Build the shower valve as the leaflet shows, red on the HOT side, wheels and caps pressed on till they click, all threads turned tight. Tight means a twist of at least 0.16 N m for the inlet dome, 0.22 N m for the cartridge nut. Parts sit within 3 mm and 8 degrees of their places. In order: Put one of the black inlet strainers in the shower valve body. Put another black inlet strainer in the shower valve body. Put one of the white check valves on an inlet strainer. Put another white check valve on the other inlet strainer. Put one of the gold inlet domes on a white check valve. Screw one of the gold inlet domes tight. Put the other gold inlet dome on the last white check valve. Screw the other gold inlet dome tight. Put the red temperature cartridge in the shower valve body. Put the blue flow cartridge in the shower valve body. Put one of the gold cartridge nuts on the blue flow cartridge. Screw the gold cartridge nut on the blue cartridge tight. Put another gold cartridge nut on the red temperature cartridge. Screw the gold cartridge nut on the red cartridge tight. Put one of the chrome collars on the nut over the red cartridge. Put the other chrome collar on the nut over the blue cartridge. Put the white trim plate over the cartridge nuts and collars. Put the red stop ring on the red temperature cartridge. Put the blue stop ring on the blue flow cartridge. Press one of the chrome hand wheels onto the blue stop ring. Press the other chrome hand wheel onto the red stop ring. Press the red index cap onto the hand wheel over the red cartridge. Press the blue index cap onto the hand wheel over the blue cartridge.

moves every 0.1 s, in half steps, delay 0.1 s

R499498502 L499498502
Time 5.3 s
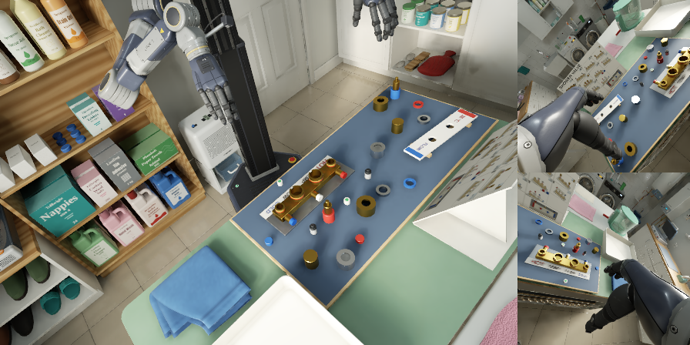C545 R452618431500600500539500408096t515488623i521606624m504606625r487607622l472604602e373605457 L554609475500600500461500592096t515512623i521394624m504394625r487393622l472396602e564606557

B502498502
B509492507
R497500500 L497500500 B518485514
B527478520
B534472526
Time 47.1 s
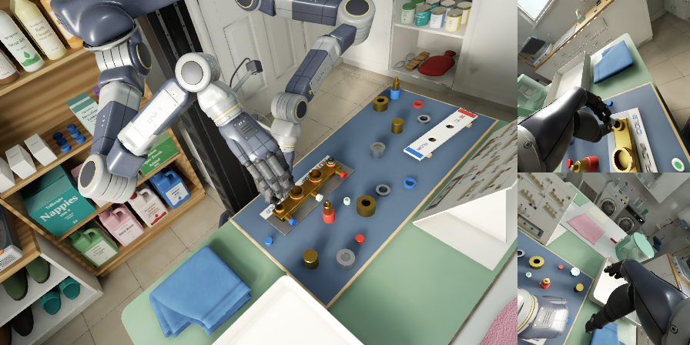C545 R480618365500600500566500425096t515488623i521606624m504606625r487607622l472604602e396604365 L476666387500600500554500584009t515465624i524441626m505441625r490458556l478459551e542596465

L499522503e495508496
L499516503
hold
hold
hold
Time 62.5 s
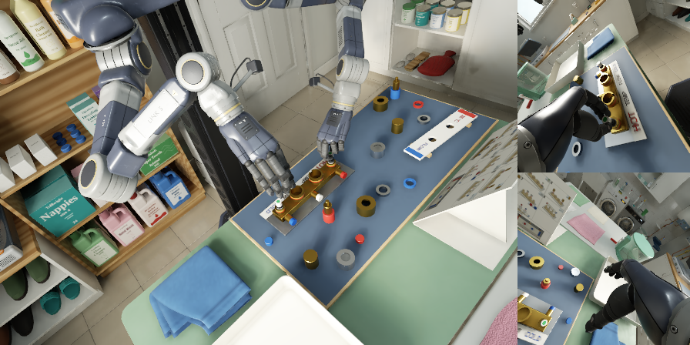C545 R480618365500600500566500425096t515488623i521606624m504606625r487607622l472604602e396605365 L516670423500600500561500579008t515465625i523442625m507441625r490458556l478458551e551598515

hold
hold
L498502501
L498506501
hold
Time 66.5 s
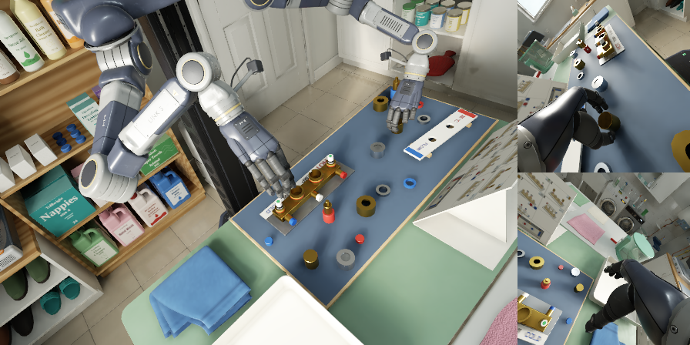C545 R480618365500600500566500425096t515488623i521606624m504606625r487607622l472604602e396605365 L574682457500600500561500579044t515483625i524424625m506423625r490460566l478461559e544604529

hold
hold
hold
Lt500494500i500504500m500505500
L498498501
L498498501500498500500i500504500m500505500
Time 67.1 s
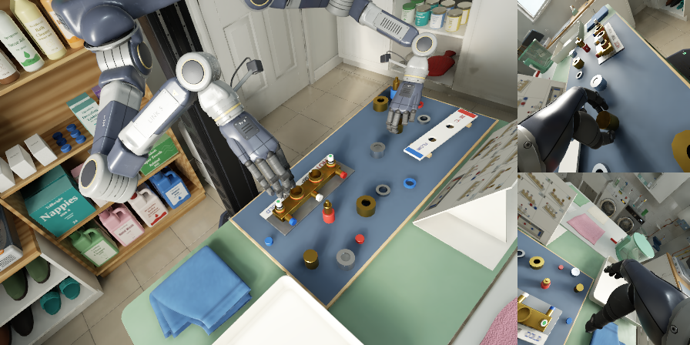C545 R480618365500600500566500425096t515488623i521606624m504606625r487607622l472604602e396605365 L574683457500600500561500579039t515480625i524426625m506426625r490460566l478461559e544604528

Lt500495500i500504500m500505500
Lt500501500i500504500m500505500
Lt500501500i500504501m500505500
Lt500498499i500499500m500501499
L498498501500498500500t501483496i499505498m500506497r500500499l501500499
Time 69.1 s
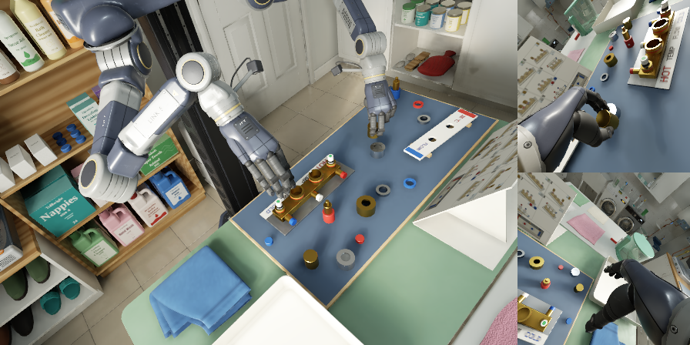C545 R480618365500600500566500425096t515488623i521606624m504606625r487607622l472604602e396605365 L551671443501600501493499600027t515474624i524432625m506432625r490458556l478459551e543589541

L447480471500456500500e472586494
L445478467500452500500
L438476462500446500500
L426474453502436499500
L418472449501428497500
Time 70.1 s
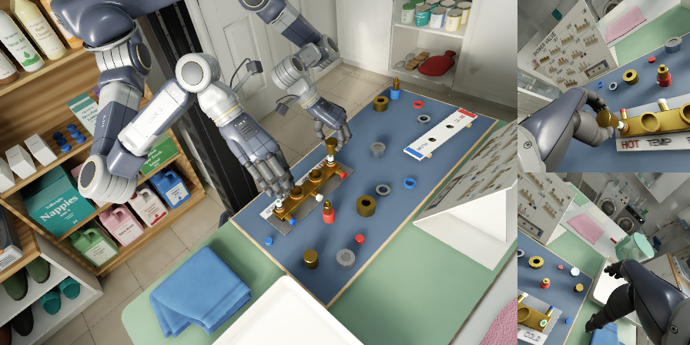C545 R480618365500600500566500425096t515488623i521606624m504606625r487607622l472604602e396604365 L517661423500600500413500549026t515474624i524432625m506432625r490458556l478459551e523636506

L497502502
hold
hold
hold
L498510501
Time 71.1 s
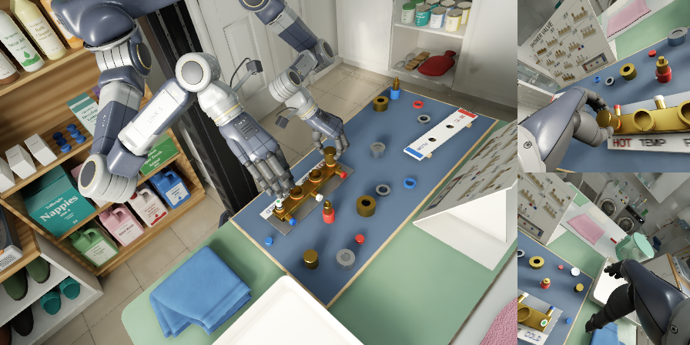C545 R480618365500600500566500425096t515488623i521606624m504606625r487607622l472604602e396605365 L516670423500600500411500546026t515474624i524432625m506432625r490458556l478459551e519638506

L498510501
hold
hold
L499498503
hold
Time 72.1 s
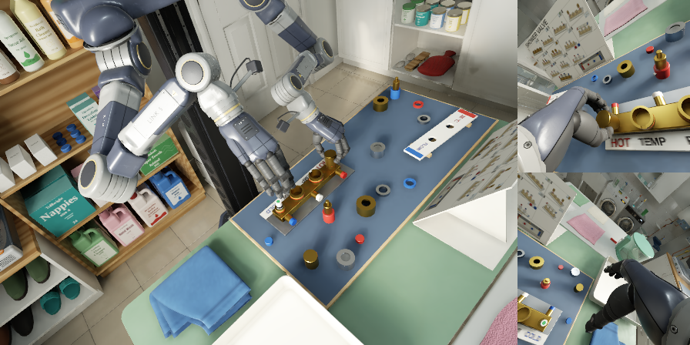C545 R480618365500600500566500425096t515488623i521606624m504606625r487607622l472604602e396605365 L516673423500600501415499552027t514474624i524433625m506432625r490458556l478458551e519638508

L498500501500604500500e592404566
L498500501500608500500
L497500502501600502500
L495500503499592503500t505464485m499517493e587360486
L497500502498578501500
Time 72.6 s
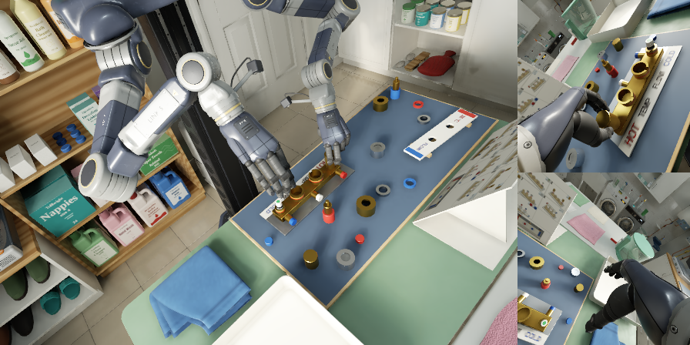C545 R480618365500600500566500425096t515488623i521606624m504606625r487607622l472604602e396604365 L516673423501600501491499600027t514474624i524433625m507433625r490457556l478458551e542613520

L497500502498558501500
L497500502500544500500
L497500502500540500500e519418439
L498500501500540500500e507464464
L498500501500542500500e496528505
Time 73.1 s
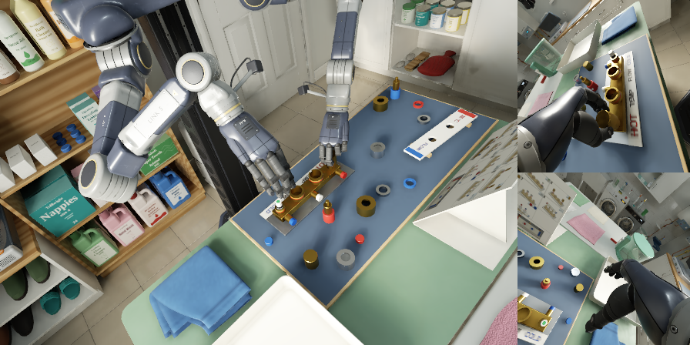C545 R480618365500600500566500425096t515488623i521606624m504606625r487607622l472604602e396605365 L516673423501600500540499592026t514474624i524433625m506433625r490457556l478458551e555582508

L498500501500554500500e485580524
L498500501500564500500e477600516
L498500501500570500500
L498500501500586500500
L497500502500600500500
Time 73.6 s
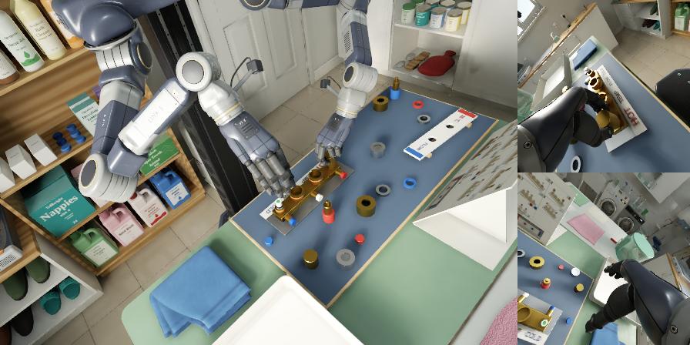C545 R480618365500600500566500425096t515488623i521606624m504606625r487607622l472604602e396605365 L516673423501600500583499556026t515474624i524432625m506433625r490457556l478458551e552597508

L497500502500606500500e494500398
L497500502500608500500
L497500502500608500500e481482385
L498500504501608497500
L498500504501610497500e469470396
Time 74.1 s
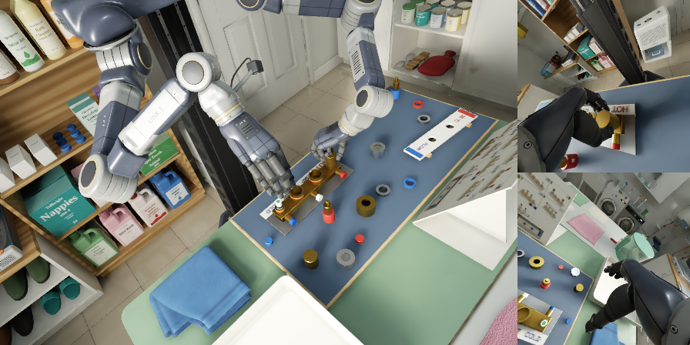C545 R480618365500600500566500425096t515488623i521606624m504606625r487607622l472604602e396604365 L516673423499600499592500460026t515474624i524432625m506433625r490457556l478458551e549598483

L498500504502602499500e467468407
L499500503502562499500
L499498503499522498500
hold
hold
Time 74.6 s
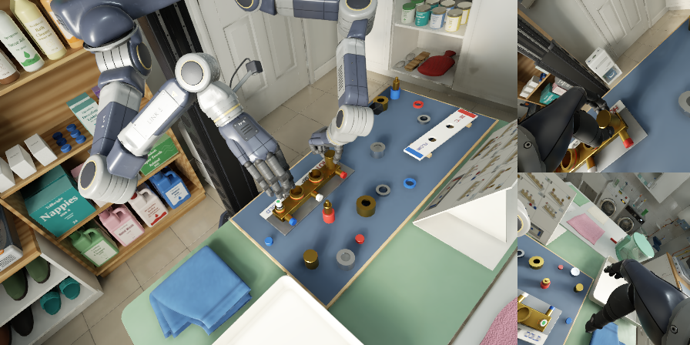C545 R480618365500600500566500425096t515488623i521606624m504606625r487607622l472604602e396605365 L516673423499600500554500416027t516474624i524432625m506433625r490457556l478458551e543592466

L499500503t502472490i498514496m500513495
Lt500490498i499505499m500504499
Lt500501500i500499500m500499500
L499500503500492500500t500502500i500498500m500498500
L499500503500454500500t500502500i500497500m500497500
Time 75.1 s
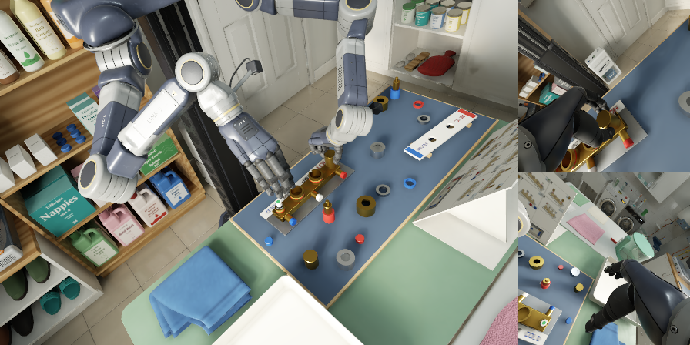C545 R480618365500600500566500425096t515488623i521606624m504606625r487607622l472604602e396605365 L516673423500600500554500416030t516477625i524431625m506432625r490457556l478458551e543592465

L499500503500414500500t500503500i500496500m500496500e527516562
L501500504500396500500t500507500i500493500m500494500r500501502l501502503
L501500504500392500500t500505500i499496500r500502506l500501503e528518597
L499498503500392500500t499502500r500502506l500501504
L499498503500394500500r500500502e516510607
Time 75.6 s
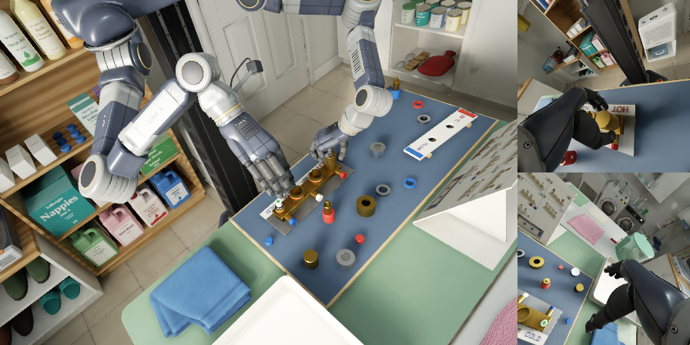C545 R480618365500600500566500425096t515488623i521606624m504606625r487607622l472604602e396605365 L516673423500600500599500485043t516483625i524424625m506425625r490459560l478459554e550596483

L498498501497394499500r500500502l501502504
L498498501497396499500t500499500r500500502e504492593
L498498501498410501500l501501503
L498498501500426500500r500500502e508462533
L498500501500434500500r500500502
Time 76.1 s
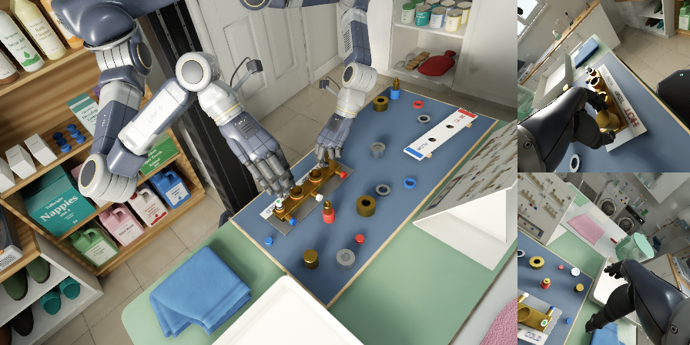C545 R480618365500600500566500425096t515488623i521606624m504606625r487607622l472604602e396605365 L516673423500600500572500570042t515482625i523424625m506425625r490459564l479461559e552596508

L498498501500440500500l500500501e509456503
L497498502500446500500e500494514
L495498503500448500500e486542533
L497498502500448500500
L498500501499440498500
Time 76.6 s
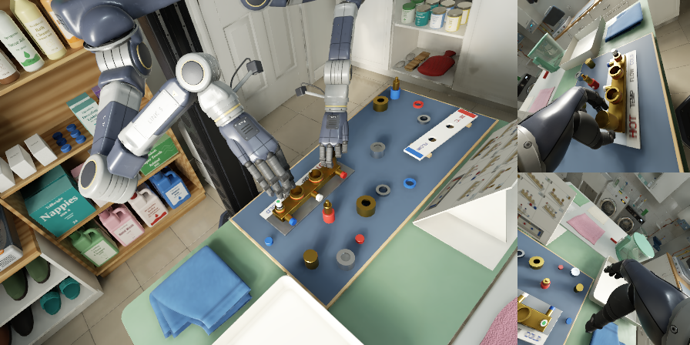C545 R480618365500600500566500425096t515488623i521606624m504606625r487607622l472604602e396605365 L516673423500600501526499596042t515482625i523424625m506425625r490459566l478461560e553592514

L500500500499428498500
L502498499499416498500
L502498499501404497500
L502500499502396499500e404616456
L499500498502392499500
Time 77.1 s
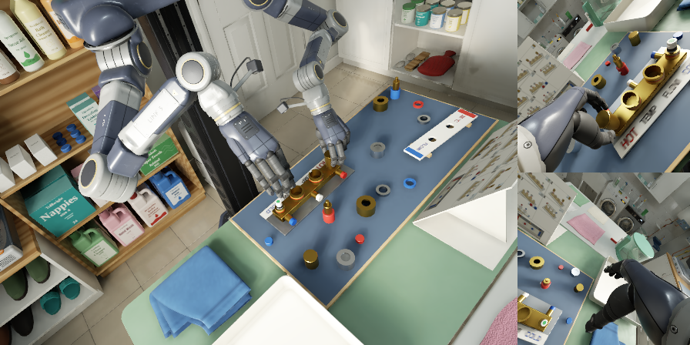C545 R480618365500600500566500425096t515488623i521606624m504606625r487607622l472604602e396605365 L516673423500600500452500588042t515482625i523424625m506425625r490459566l478461560e533624522

L498500501502400499500
L496502505502438499500
L497504507503478498500
hold
hold
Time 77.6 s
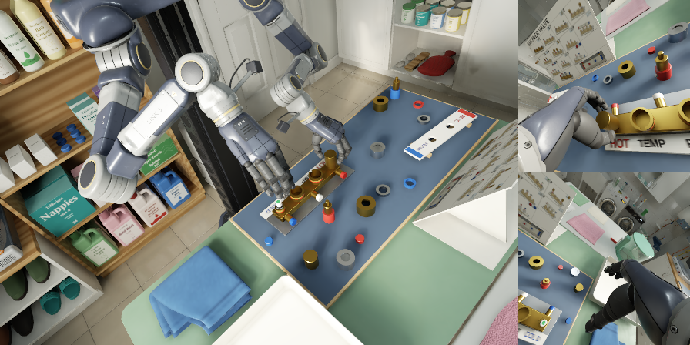C545 R480618365500600500566500425096t515488623i521606624m504606625r487607622l472604602e396605365 L516673423500600500411500546042t515482625i523424625m506425625r490459566l478461560e514641509

hold
hold
hold
L497500502
hold
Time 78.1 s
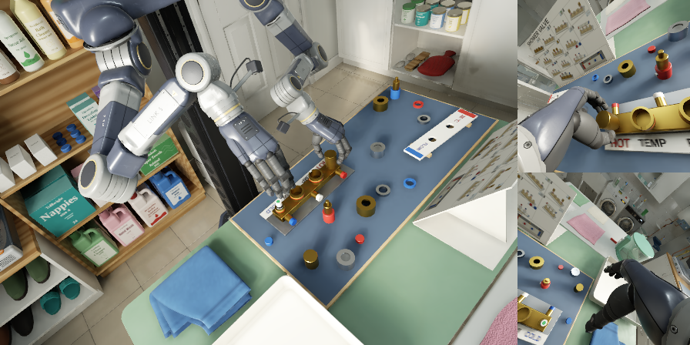C545 R480618365500600500566500425096t515488623i521606624m504606625r487607622l472604602e396605365 L516673423500600501411500546042t515482625i523424625m506425625r490459566l478461560e514641508

L499500503
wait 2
Lt500495500i500504500m500505500
hold
Lt500495500i500504500m500505500
Lt500495500i500504500m500505500
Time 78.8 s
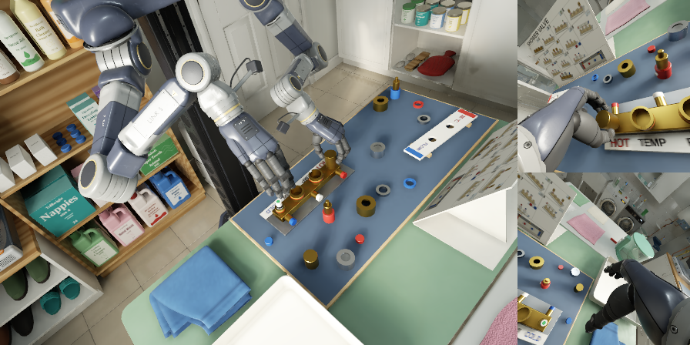C545 R480618365500600500566500425096t515488623i521606624m504606625r487607622l472604602e396605365 L516673423500600501411500546034t515478625i523428625m506429625r490459566l478461560e514641509

L498500501500502500500t500495500i500504500m500505500
L498500501500504500500t500501500i500504500m499500500
L499500503500512500500t500498499i501500500m500501499
L499500503500526500500t501484496i499506499m500508497r500500499l501500499e529480522
L498498501498558501500t502470491i498512497m500514495r500500497l501500497
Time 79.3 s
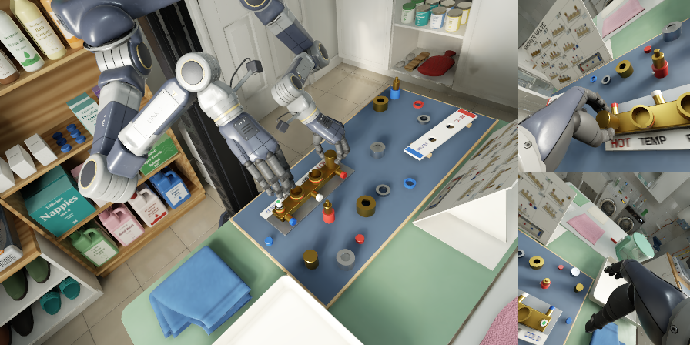C545 R480618365500600500566500425096t515488623i521606624m504606625r487607622l472604602e396605365 L516673423500600501415500553031t515477624i524431625m506431625r490459566l478461560e515641510

L498498501498588501500t503466488i498515496m499516494
L499500503500602500500t503465486i498515495m499517493r500500497l501500497e600402556
L499500503500604500500t504463484i498517494m500518492r500500497l501500497
L498500501499594503500
L498500501499584503500t503465485r500500497l500500498
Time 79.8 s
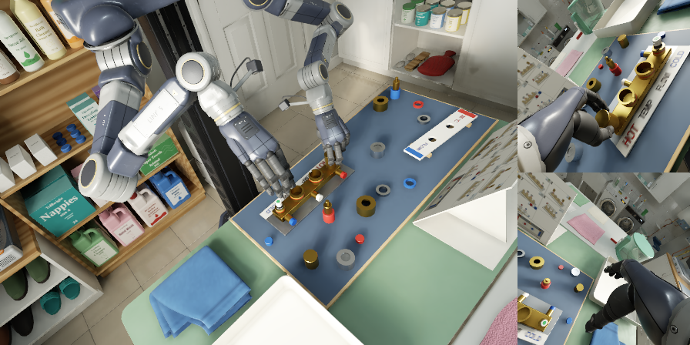C545 R480618365500600500566500425096t515488623i521606624m504606625r487607622l472604602e396605365 L516674423501600501482499598026t516473624i524432625m506432625r490460561l479461555e537619522

L497500502498574501500r500499497l500500498
L498498501498562501500e550388445
L498498501500554500500r500499498l500499498e527432453
L498500501500552500500t502466486i498517495m499518493r500499498e510476472
L497500499500556500500t501470488i498515495m500516494e493532490
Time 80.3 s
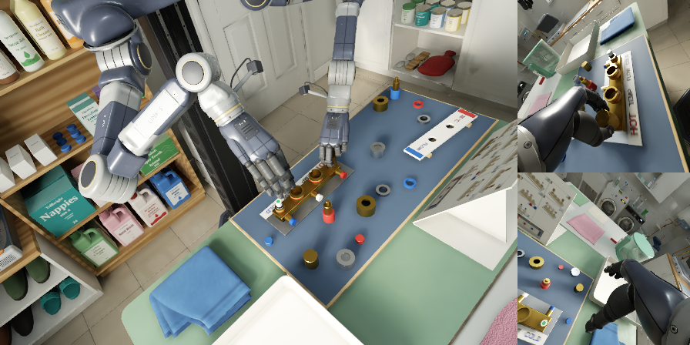C545 R480618365500600500566500425096t515488623i521606624m504606625r487607622l472604602e396605365 L516674423501600501543499590026t516473624i524432625m506432625r490459557l479460552e553590513

L497498499500568500500r500499499l500499499e481574496
L498498501498578501500t502465486i497517495m500518493r499499499
L498500501498588501500t502464485l500499499
L497500499500598500500t502469488i497515496m499517494r500499499
L497500499500604500500t501474491i498513496m500514495e498492396
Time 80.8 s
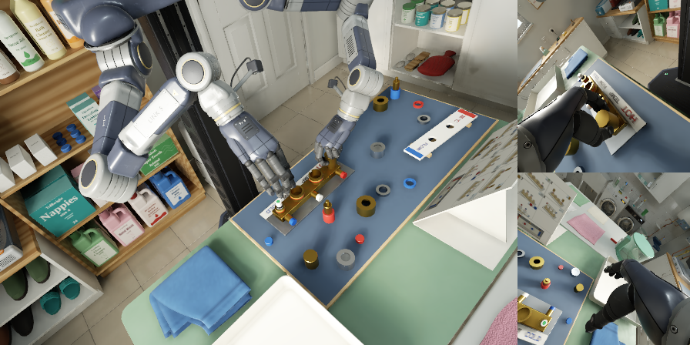C545 R480618365500600500566500425096t515488623i521606624m504606625r487607622l472604602e396605365 L516674423500600499592500540027t515473624i524432625m506432625r490458556l478459551e551601506

L496500501500606500500t502470489i498515495m500516494
L497500502500604500500t502466487i498516495m500518493e485482387
L497500502501604497500t503464485i498517494m500518492
L497500502501606497500e471474399
L497500502500604500500e467468404
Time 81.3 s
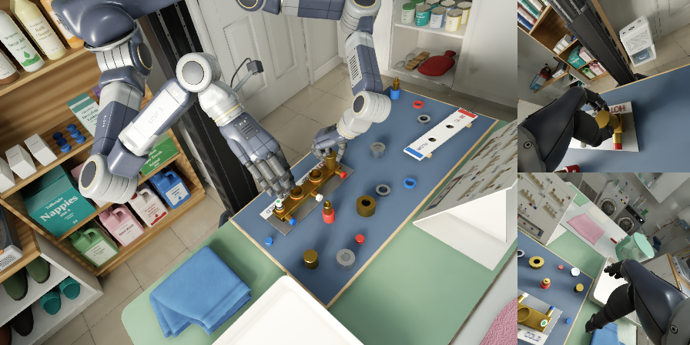C545 R480618365500600500566500425096t515488623i521606624m504606625r487607622l472604602e396605365 L516674423500600499584500446026t515474624i524433625m506432625r490457555l478459551e548598479

L497498502502574499500m499518493
L498498504501532497500
hold
hold
Lt501475492i498511497m500512496
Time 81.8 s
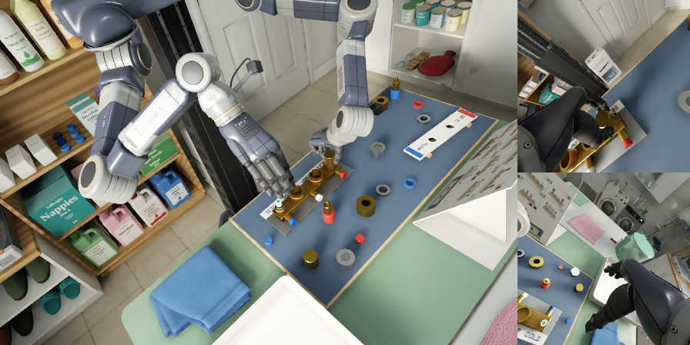C545 R480618365500600500566500425096t515488623i521606624m504606625r487607622l472604602e396605365 L516674423499600500554500416026t516474624i524433625m506433625r490457555l478459551e543593466

Lt500494498i500503499m500503499
Lt500501500i500499500m500499500
L499500503500492500500t500502500i500498500m500498500
L499500503500454500500t500502500i500496500m500496500
L499500503499414498500t500505500i500494500m500495500r500501501l500500501e527516562
L502500503499396498500t500506500i500493500m500495500r500502504l500501503
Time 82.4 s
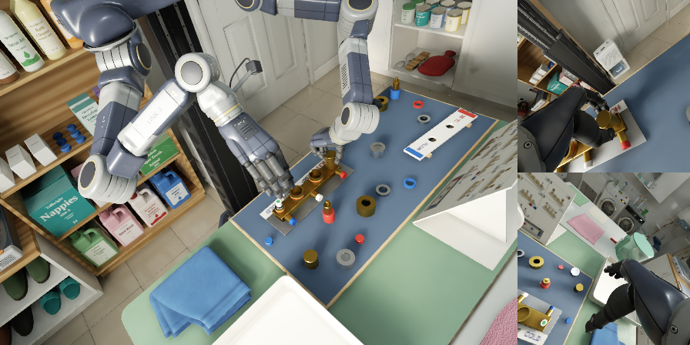C545 R480618365500600500566500425096t515488623i521606624m504606625r487607622l472604602e396605365 L516674423499600500572500431034t516479624i525429625m506429625r490457555l478459551e544595469

L502498503500392500500t499505500i499497501r500503505l501503504e527518595
L499498503500392500500t499501500i499499500m501498500r500501506l501502505
L498500501500392500500e514512604
L498500501499392498500r500500502
L499498503499396498500t500499500r500500502l500500502e503496594
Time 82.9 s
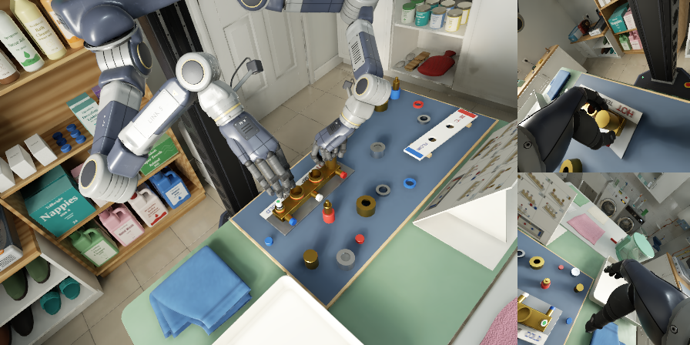C545 R480618365500600500566500425096t515488623i521606624m504606625r487607622l472604602e396605365 L516674423501600501597499525043t515483624i524425625m506425625r490459562l479461556e551599495

L497498502497410499500r500500502
L498498501497426499500l500500502e506472544
L498500501500432500500r500500502
L499500503500436500500l500500501e501486523
L494498502498438501500e481542539
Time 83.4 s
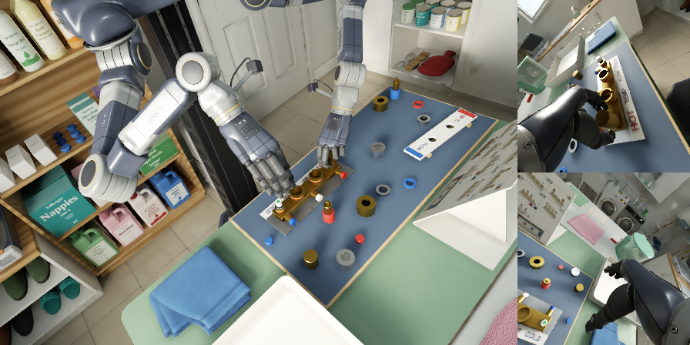C545 R480618365500600500566500425096t515488623i521606624m504606625r487607622l472604602e396605365 L517674423501600501552499585042t515482624i524425625m507425625r490460565l478461559e553593511

L494498502498438501500e461584550
L498498501500434500500
L501500502502426499500
L502500499501416497500
L502498499501406497500
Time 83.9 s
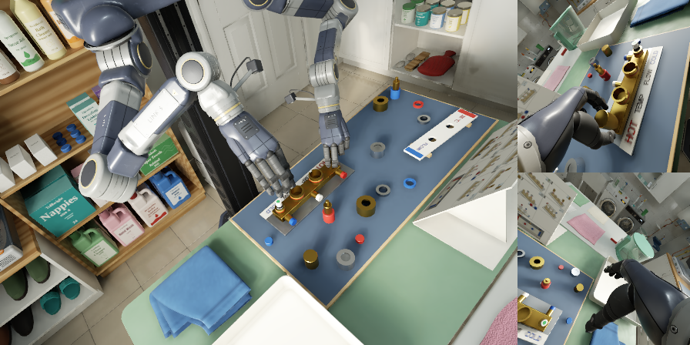C545 R480618365500600500566500425096t515488623i521606624m504606625r487607622l472604602e396605365 L516674423500600501490499600042t515482624i524425625m507425625r490460566l478461559e541614523

L500498500502398499500
L500500500502392499500
L500500500501394497500
L496502505502428499500
L496506508504472499500
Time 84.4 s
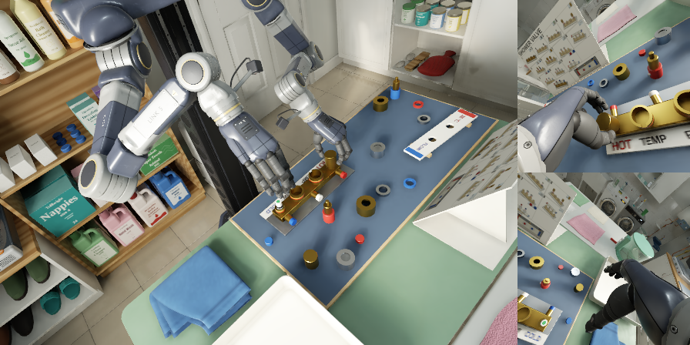C545 R480618365500600500566500425096t515488623i521606624m504606625r487607622l472604602e396605365 L516673422499600499414500551042t515482624i524425625m507425625r490460566l478461559e512642512

hold
hold
hold
hold
Lt500495500i500504500m500505500
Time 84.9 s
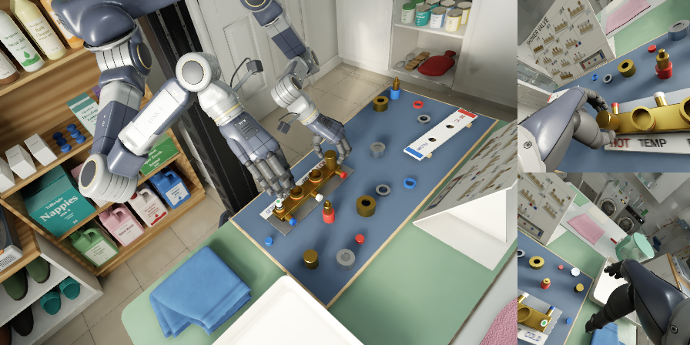C545 R480618365500600500566500425096t515488623i521606624m504606625r487607622l472604602e396605365 L516674423500600501411499546042t515482624i524425625m507425625r490460566l478461559e507644509

hold
Lt500495500i500504500m500505500
L499498503500502500500t500496500i500504501m500505500
Lt500496500m500505500
L499500503499502498500t500501500i500505500m500501500
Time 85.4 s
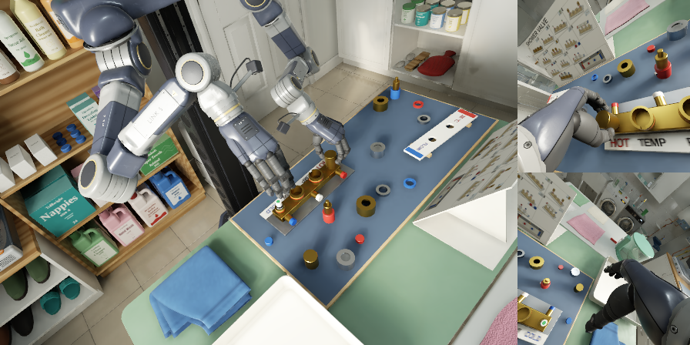C545 R480618365500600500566500425096t515488623i521606624m504606625r487607622l472604602e396605365 L516674423500600501412499547032t515477625i524430626m507430626r490460566l478461559e508644509

L498500501499512498500i500507499
L498498501500528500500t500492498i500504499m500505498
L498498501498558501500t501477494i499509497m499511496r500500498l501499498e566460545
L498500504498588501500t502470490i498513496m499515494r500500497
L499500506500602500500t502469490i498513496l501499497
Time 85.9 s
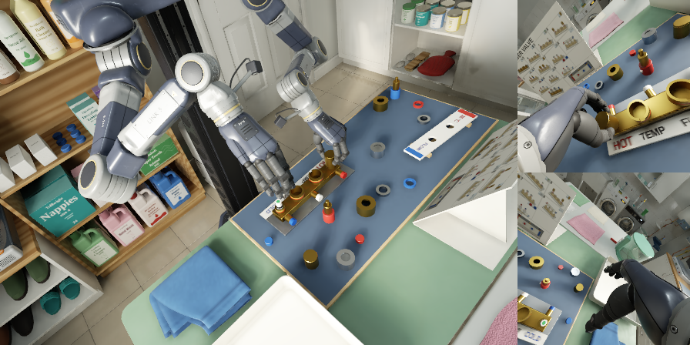C545 R480618365500600500566500425096t515488623i521606624m504606625r487607622l472604602e396605365 L516674422501600500432500573028t516476624i524434625m506432625r490459565l479461558e515640515

L501500504501602502500t502467488i498515495m500516494r500500497
L501500504501594502500t502464486i497517494m500518493r500500497l500500498
L501500504500584500500t502463485i497518494m499519492l500500498
L501500504498576501500r500500497l500500498
L502500503498568501500l500499498
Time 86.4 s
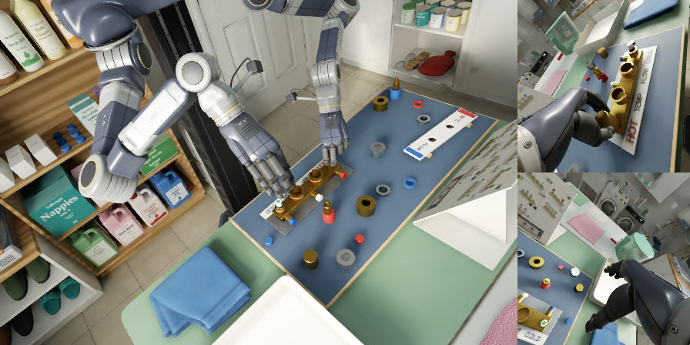C545 R480618365500600500566500425096t515488623i521606624m504606625r487607622l472604602e396605365 L516674423501600501513499599026t516474624i524434625m506432625r491460561l479460555e542612522

L504500502500562500500
L504500499500562500500r499499498l500499498
L503500498500566500500e498520475
L503500498500574500500e487550473
L502500499498582501500t500464485r500499499l500499499
